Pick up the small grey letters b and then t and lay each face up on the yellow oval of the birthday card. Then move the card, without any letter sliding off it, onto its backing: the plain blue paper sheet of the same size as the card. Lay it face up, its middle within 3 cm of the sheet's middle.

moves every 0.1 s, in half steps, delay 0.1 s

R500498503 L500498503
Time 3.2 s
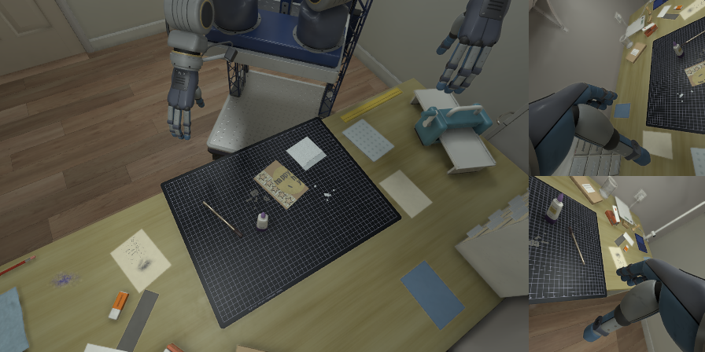C561 R464628353500600500475500403081t513490603i518589604m503590605r489590602e476514424 L584584351500600500525500597081t513510603i518411604m503411605r489410602e553506438

Rt506503501i500503499m500501500
Rt531522501i501508497m500508499r500503499
R500498500t549548489i503521488m500521494r499511496
Rt543570472i504526481m500528489r497524487
Rt510575460i504523481m500525486r496526483
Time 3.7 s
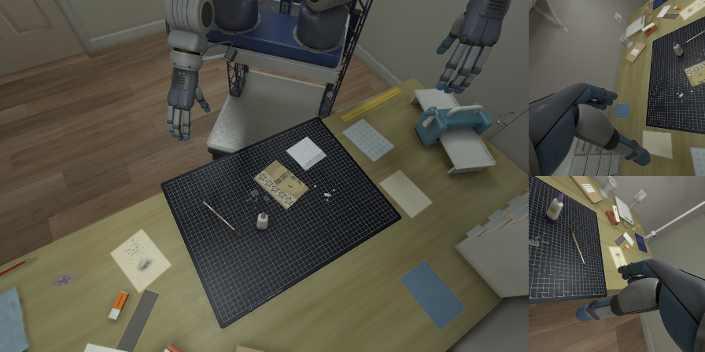C561 R464628353500600500475500403077t542508604i519597601m503599604r489594601e476514424 L584584351500600500525500597081t513510603i518411604m503411605r489410602e553506438

Rt488554469m500518486
Ri501504496m501508493
Rt492508495i499500500m500502499r500502498
Rt495496504i494480515m500483511r500491508
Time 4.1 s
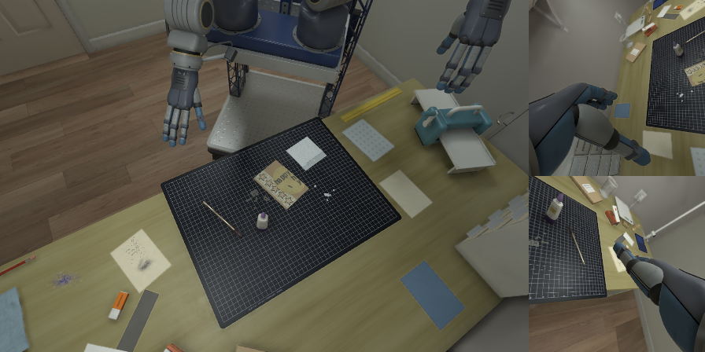C561 R464628353500600500475500403026t552583564i522617586m504626588r485619584e476514424 L584584351500600500525500597081t513510603i518411604m503411605r489410602e553506438

Rt493483510i492452522m500437513r502458517
Rt484471509i494434516m501416483r505424499
Rt475464501i498448505m502435464r506428466
Rt476469495i500473498m501471466r503458455
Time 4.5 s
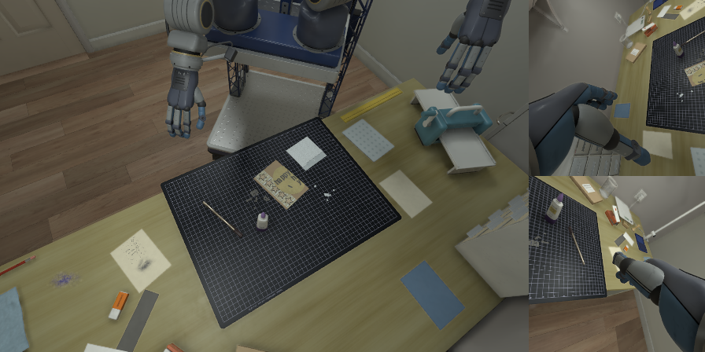C561 R464628353500600500475500403000t543570574i514572608m504565601r488576601e476514424 L584584351500600500525500597081t513510603i518411604m503411605r489410602e553506438

Rm501494485
Rt492491496i500495498m500498494
Rt496498497i500497499m500500495
R506502499497500500500t498498498i500496499
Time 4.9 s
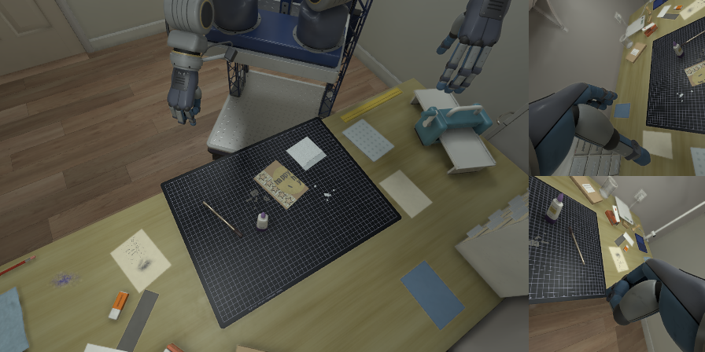C561 R464628353500600500475500403000t520539569i514544606m505537566r491534557e476514424 L584584351500600500525500597081t513510603i518411604m503411605r489410602e553506438

R512508494496502502500i500497499
R525518487492506504500i500498500
R540528478487510507500
R557540469481512508500
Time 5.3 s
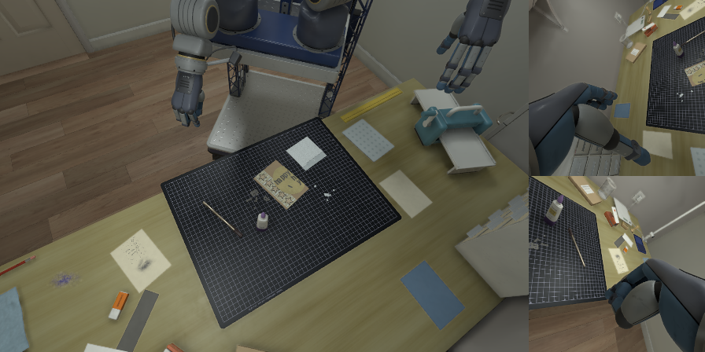C561 R467631351499600497473497404000t518538568i515540604m505537563r491534556e479516421 L585584351500600500525500597081t513510603i518411604m503411605r489410602e553506438

R568550462477514510500
R573554458476514511500
R575554457475516513500
R577556456473516512500
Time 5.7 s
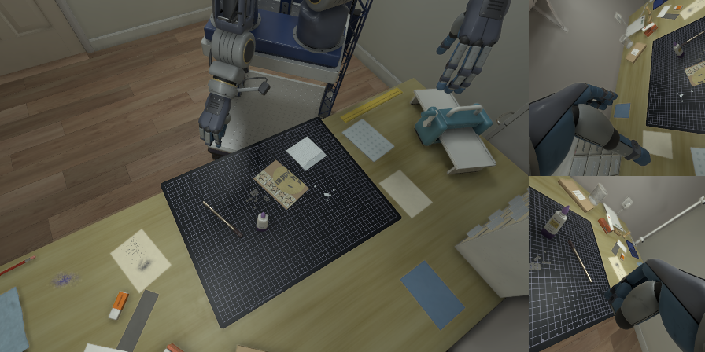C561 R480641343491598482465480408000t518537567i515539604m505537563r491534556e494525407 L584584351500600500525500597081t513510603i518411604m503411605r489410602e553506438

R577556456473516512500
R576556455474516510500
R576556455474516510500 L499498502
R569552460477514510500
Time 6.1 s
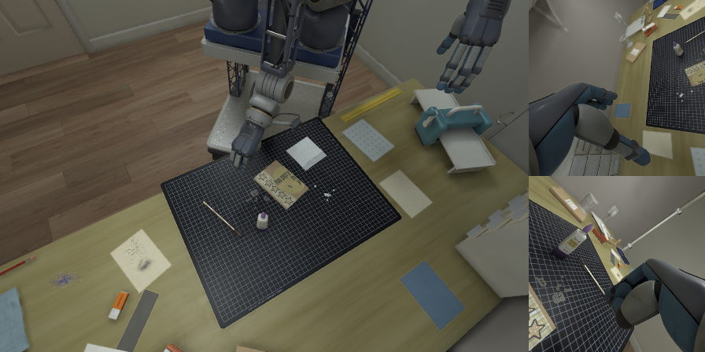C561 R496653332479592466457460419000t518537567i515539604m505537563r491534556e514543397 L585584351500600500525500597081t513510603i518411604m503411605r489410602e553506438

R562546467480512510500
R545534475484508508500
R531522483489506504500
R515510491
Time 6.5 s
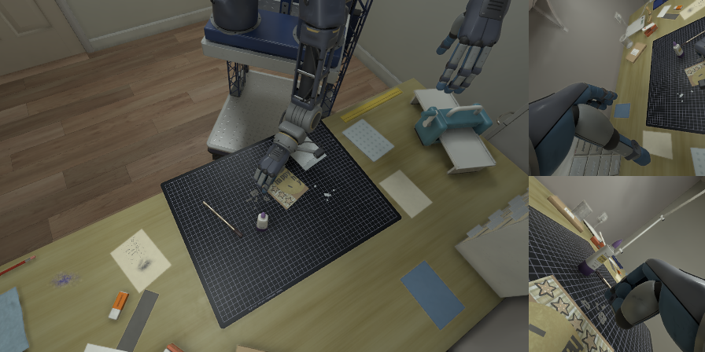C561 R508663325470584456453446430000t518537567i515539604m505537563r491534556e528561393 L584584351500600500525500597081t513510603i518411604m503411605r489410602e553506438

hold
hold
R500498503499500502500
hold
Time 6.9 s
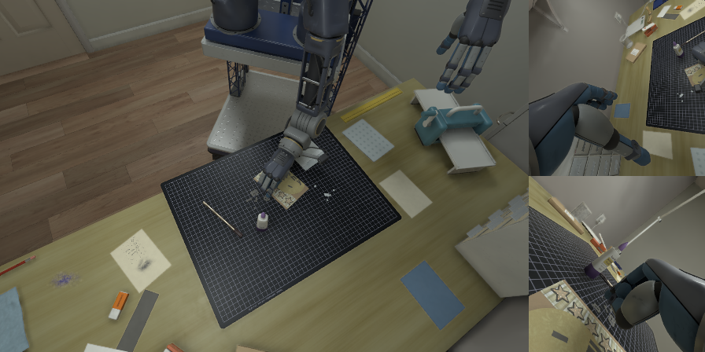C561 R510664323469583454453444432000t518537567i515539604m505537563r491534556e530564393 L584584351500600500525500597081t513510603i518411604m503411605r489410602e553506438

hold
R500502500
R500508500
R499514502
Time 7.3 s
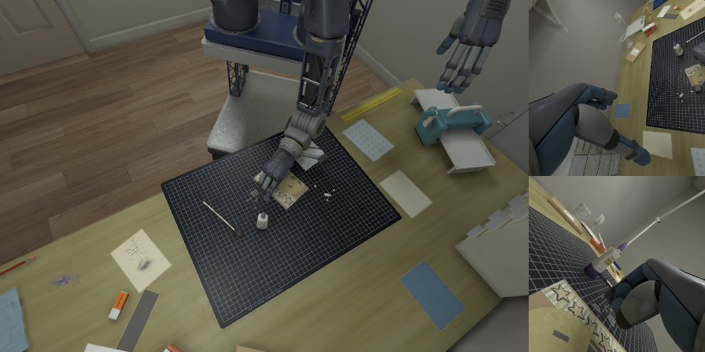C561 R510665323468583454453444432000t518537567i515539604m505537563r491534556e530565392 L584584351500600500525500597081t513510603i518411604m503411605r489410602e553506438

R499516502
R499516502
R499514502
R499510502
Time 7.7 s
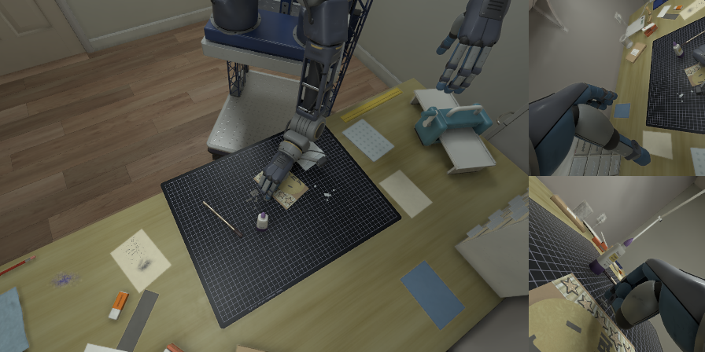C561 R510668323468583454453444432000t518537567i515539604m505537563r491534556e530568392 L584584351500600500525500597081t513510603i518411604m503411605r489410602e553506438

R499506502
hold
hold
Ri500502501
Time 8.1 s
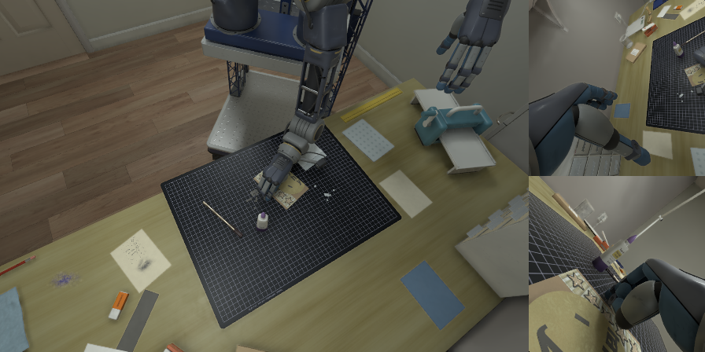C561 R510670323468583454453444432000t518537567i515539604m505537563r491534556e531570391 L584584351500600500525500597081t513510603i518411604m503411605r489410602e553506438

R501500506500502500500
R501500511500504500500
R499498517500506500500
R493498522500508500500
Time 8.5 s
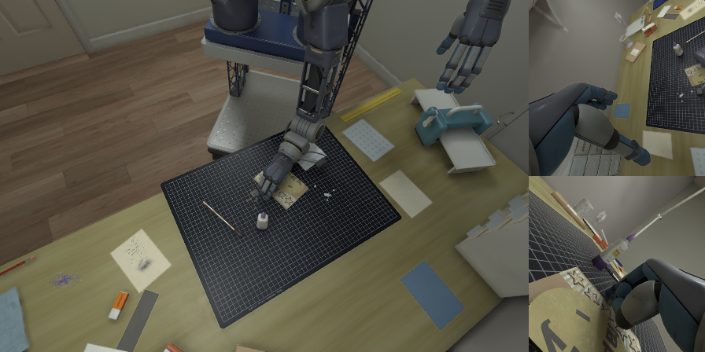C561 R510670325467583454452444433000t518537567i515542605m505537563r491534556e531570391 L584584351500600500525500597081t513510603i518411604m503411605r489410602e553506438

R486498525500506500500
R479498527500504500500
R472498529i500499499
R467498533500500500500i500498499
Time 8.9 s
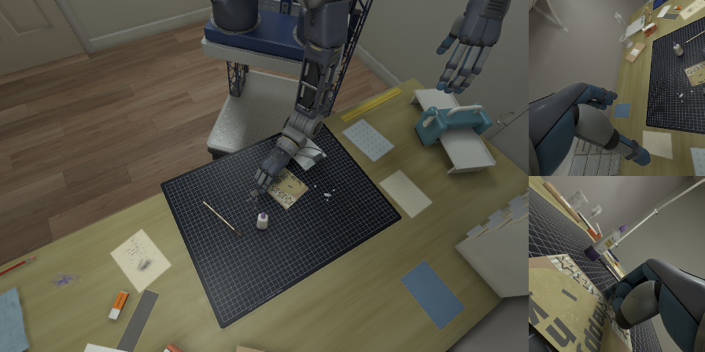C561 R507670330465583456449444435000t518537567i515541605m505537563r491534556e531568392 L584584351500600500525500597081t513510603i518411604m503411605r489410602e553506438

R464498530500492500500
R462498526500482500500i499502501
R464498520500472500500
R463498514500466500500i499501500
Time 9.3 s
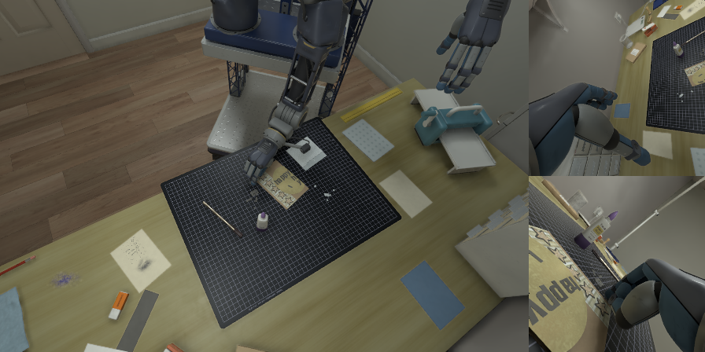C561 R499670335469583453455444430000t518537567i514542605m505537563r491534556e530567392 L584584351500600500525500597081t513510603i518411604m503411605r489410602e553506438

R463500509500464500500i500498499
R462500503500462500500
R460498496500462500500i500498500
R458498492500462500500
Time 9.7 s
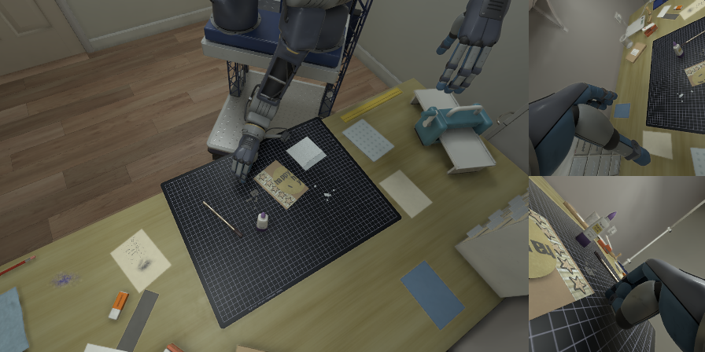C561 R492670336483583447476444421000t518537567i514541604m505537563r491534556e524567388 L584584351500600500525500597081t513510603i518411604m503411605r489410602e553506438

R456500488498462499500i500498500
R455500485498462499500
R455500485500462500500i500499500
R455498485500462500500i500501500
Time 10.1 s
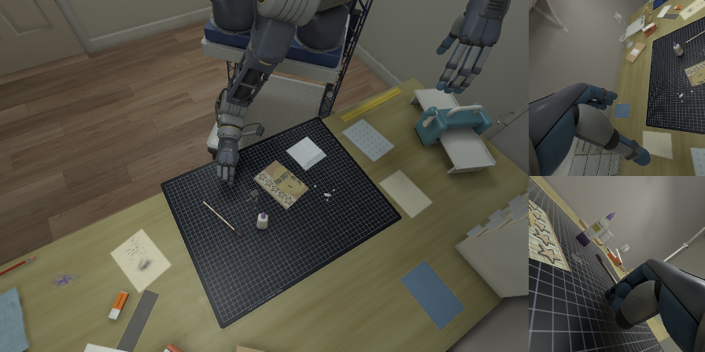C561 R482670333500583444501444417000t518537567i515539604m505537563r491534556e510572380 L584584351500600500525500597081t513510603i518411604m503411605r489410602e553506438

R455498485500462500500
R455500485500462500500
R455500485500462500500
R455498485500462500500
